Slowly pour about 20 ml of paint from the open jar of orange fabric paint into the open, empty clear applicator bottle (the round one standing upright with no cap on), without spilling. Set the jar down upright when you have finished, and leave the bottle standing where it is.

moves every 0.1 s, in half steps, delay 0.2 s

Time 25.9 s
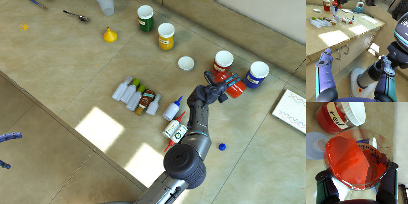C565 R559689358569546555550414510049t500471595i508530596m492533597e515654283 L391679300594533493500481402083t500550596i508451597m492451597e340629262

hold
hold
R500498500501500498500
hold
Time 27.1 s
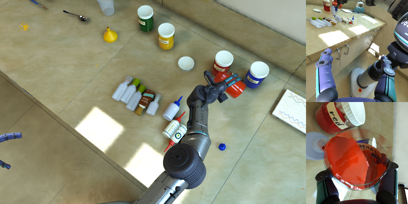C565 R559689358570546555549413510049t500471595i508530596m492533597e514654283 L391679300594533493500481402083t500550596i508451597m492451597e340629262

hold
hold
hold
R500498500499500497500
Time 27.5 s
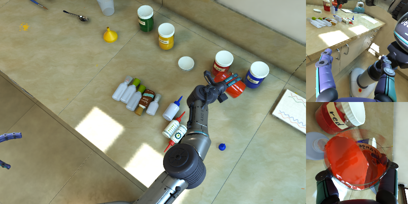C565 R559689358570546555549413510049t500471595i508530596m492533597e514654283 L391679300594533493500481402083t500550596i508451597m492451597e340629262

hold
hold
R499498497
hold
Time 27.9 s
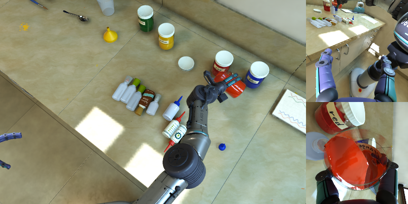C565 R559689359570545555548413510049t500471595i508530596m492533597e514654284 L391679300594533493500481402083t500550596i508451597m492451597e340629262

hold
hold
hold
R500498500
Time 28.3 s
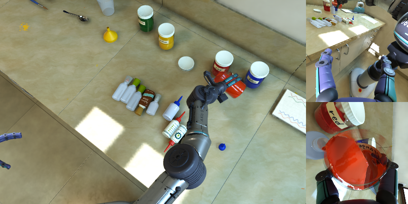C565 R559689358570545555548413510049t500471595i508530596m492533597e515654283 L391679300594533493500481402083t500550596i508451597m492451597e340629262

hold
hold
hold
R498498499498500499500
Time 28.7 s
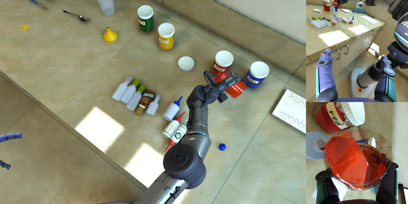C565 R559689358570545555548413510049t500471594i508530596m492533597e514654283 L391679300594533493500481402083t500550596i508451597m492451597e340629262

hold
R500498500
hold
hold
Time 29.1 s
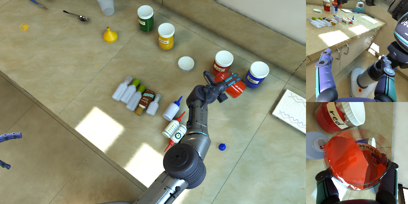C565 R559689358571545555548413511049t500471595i508530596m492533597e514654283 L391679300594533493500481402083t500550596i508451597m492451597e340629262

hold
hold
hold
hold
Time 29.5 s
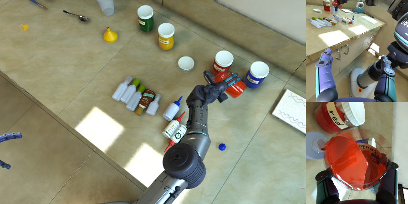C565 R559689358571545555548413511049t500471594i508530596m492533597e514654283 L391679300594533493500481402083t500550596i508451597m492451597e340629262

hold
hold
hold
R498498499499500497500
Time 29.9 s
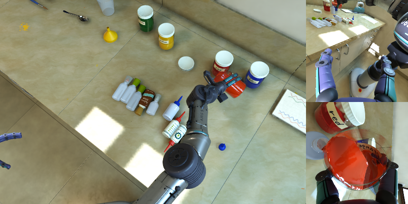C565 R559689358571545555548413511049t500471594i508530596m492533597e514654283 L391679300594533493500481402083t500550596i508451597m492451597e340629262

hold
R500498500
hold
hold
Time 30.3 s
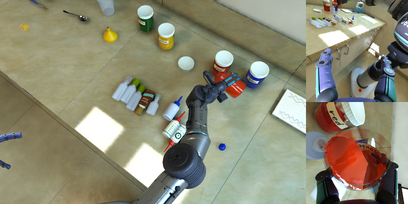C565 R559688358571544555546412511049t500471594i508530596m492533597e514654283 L391679300594533493500481402083t500550596i508451597m492451597e340629262

hold
hold
hold
hold
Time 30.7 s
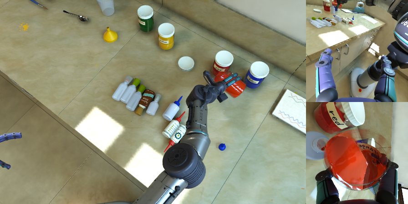C565 R559688358571544555547412511049t500471594i508530596m492533597e514654284 L391679300594533493500481402083t500550596i508451597m492451597e340629262

hold
hold
hold
hold
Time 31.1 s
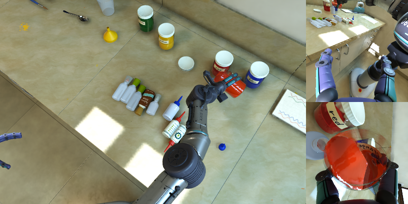C565 R559688358571544555547412511049t500471594i508530596m492533597e514654284 L391679300594533493500481402083t500550596i508451597m492451597e340629262

R499498497498500499500
hold
R500498500
hold
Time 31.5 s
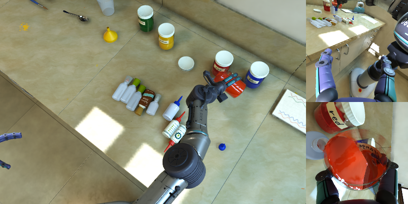C565 R559688358571544554546412511049t500471594i508530596m492533597e514654283 L391679300594533493500481402083t500550596i508451597m492451597e340629262

hold
hold
hold
hold
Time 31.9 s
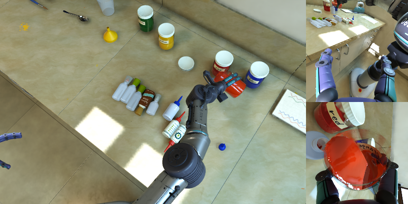C565 R559688358571545554546412512049t500471594i508530596m492533597e514654284 L391679300594533493500481402083t500550596i508451597m492451597e340629262

hold
hold
hold
hold
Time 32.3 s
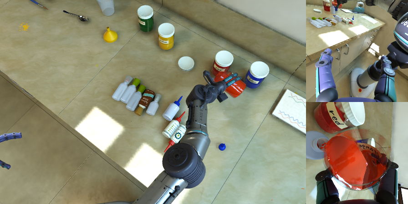C565 R559688358571545554546412512049t500471594i508530596m492533597e514654284 L391679300594533493500481402083t500550596i508451597m492451597e340629262

hold
R500498500499500497500
hold
hold
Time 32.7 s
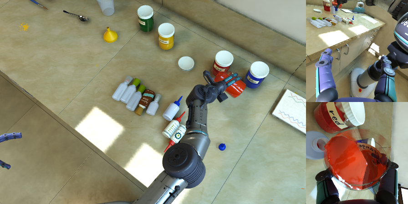C565 R559688358571545554546412512049t500471594i508530596m492533597e514654284 L391679300594533493500481402083t500550596i508451597m492451597e340629262

R499498497
hold
hold
R500498500
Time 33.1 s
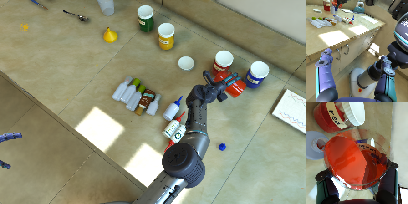C565 R559688358572544554545412512049t500471594i508530596m492533597e514654284 L391679300594533493500481402083t500550596i508451597m492451597e340629262

hold
hold
hold
hold
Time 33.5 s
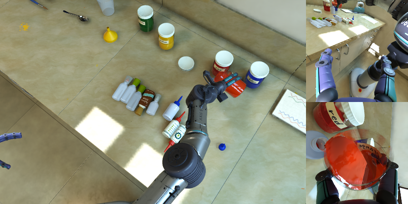C565 R559688358572544554545412512049t500471594i508530596m492533597e514654284 L391679300594533493500481402083t500550596i508451597m492451597e340629262

R498498499498500499500
hold
R500500500502500501500
R500500500502500504500
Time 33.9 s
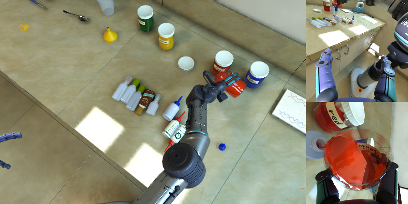C565 R559688358572544554545411512049t500471594i508530596m492533597e514654284 L391679300594533493500481402083t500550596i508451597m492451597e340629262

R501502498503500507500
R501502498506500509500
R500504500509500512500
R498504499508500514500
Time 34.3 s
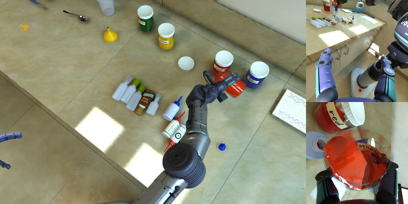C565 R559688358571545554547412511049t500471594i508530596m492533597e514654283 L391679300594533493500481402083t500550596i508451597m492451597e340629262

R498504499510500515500
R497504501510500515500
R499504502510500515500
R499500502509500512500
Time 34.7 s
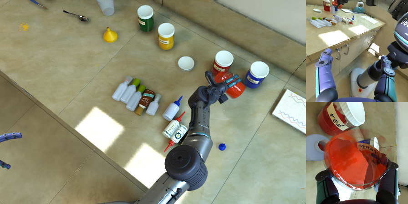C565 R559689358566548558556417505049t500471594i508530596m492533597e515654282 L391679300594533493500481402083t500550596i508451597m492451597e340629262

R498498499505500510500
R498498499505500508500
R498498499504500505500
hold
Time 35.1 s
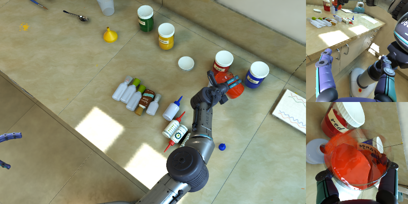C565 R559690359561551560564423501049t500471594i508530596m492533597e516654281 L391679300594533493500481402083t500550596i508451597m492451597e340629262

R500500500
hold
hold
hold
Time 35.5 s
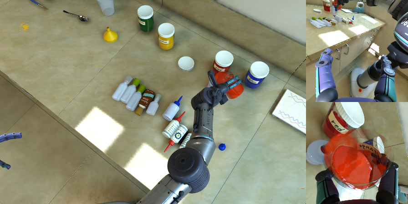C565 R558690359560551561565424499049t500471594i508530596m492533597e517654281 L391679300594533493500481402083t500550596i508451597m492451597e340629262

hold
R501492498501500503500
R500484496505500508500
R490476489510500515500
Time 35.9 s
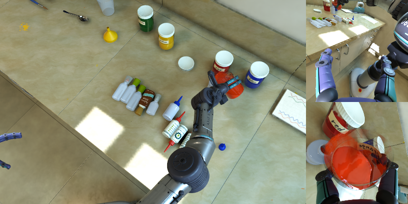C565 R559690359560551561565424499049t500471594i508530596m492533597e517654281 L391679300594533493500481402083t500550596i508451597m492451597e340629262

R477468484512500519500
R451462477513498524500
R425462473513494529500
R412466472509492527500
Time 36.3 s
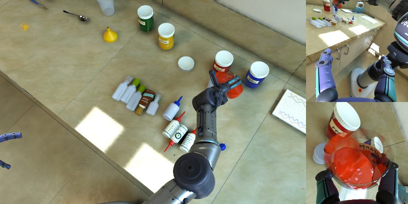C565 R556686357555553564572431495049t500471594i508530596m492533597e520651276 L391679300594533493500481402083t500550596i508451597m492451597e340629262

R409474473506488525500
R406480473503484525500
R402482476502482524500
R402486476500480523500
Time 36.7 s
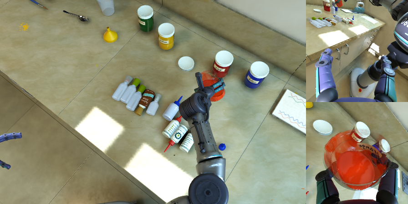C565 R538679351540558571585447495049t500471594i508530596m492533597e527650265 L391679300594533493500481402083t500550596i508451597m492451597e340629262

R404490477501478522500
R404492477501476522500
R404494477499474521500
R403496479499472521500
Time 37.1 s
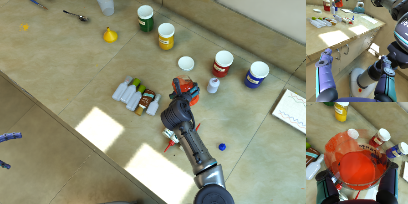C565 R517676346518562576593463508049t500471594i508530596m492533597e529651261 L391679300594533493500481402083t500550596i508451597m492451597e340629262

R403498479500472519500
R404502477500470519500
R406504478500468519500
R405508480503468518500e494502517
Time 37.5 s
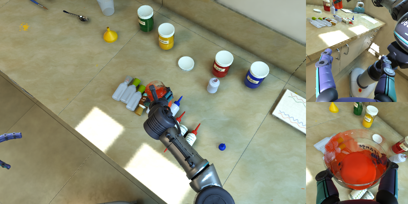C565 R496675341493563577594477527049t500472594i508530596m492533597e529651261 L391679300594533493500481402083t500550596i508451597m492451597e340629262

R405510480503466518500
R408514479503466518500
R409518480504466516500
R411526481507466516500
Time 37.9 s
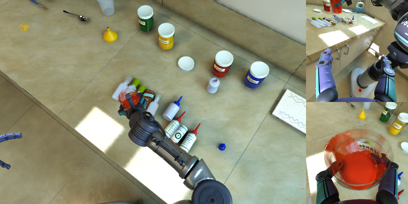C565 R474677336466559573587489549049t500472594i508530596m492533597e527651265 L391679300594533493500481402083t500550596i508451597m492451597e340629262

R415534481508466514500
R423546481506470513500
R432554485505474510500
R451556489503484507500
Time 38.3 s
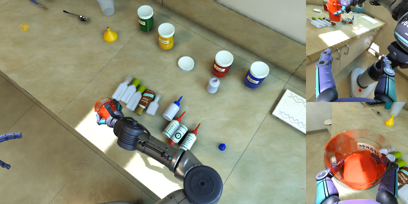C565 R455682332442551564573496569049t500472594i508530596m492533597e523651272 L391679300594533493500481402083t500550596i508451597m492451597e340629262

R472552492501494503500e487554513
R487542494
R495532497
R498520499
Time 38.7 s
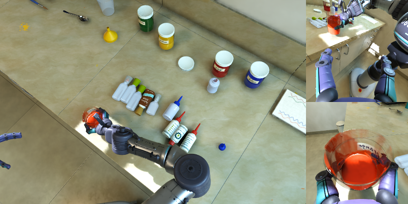C565 R443694329432546557563498577049t500472594i508530596m492533597e519660278 L391679300594533493500481402083t500550596i508451597m492451597e340629262

R500512500
hold
hold
hold
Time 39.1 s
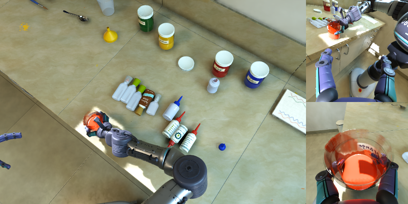C565 R443699329432546557563498577049t500472594i508530596m492533597e518664278 L391679300594533493500481402083t500550596i508451597m492451597e340629262

hold
hold
hold
hold
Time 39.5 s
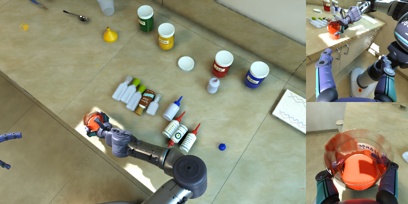C565 R443700329432546557563498577049t500472594i508530596m492533597e518664279 L391679300594533493500481402083t500550596i508451597m492451597e340629262

hold
hold
hold
hold
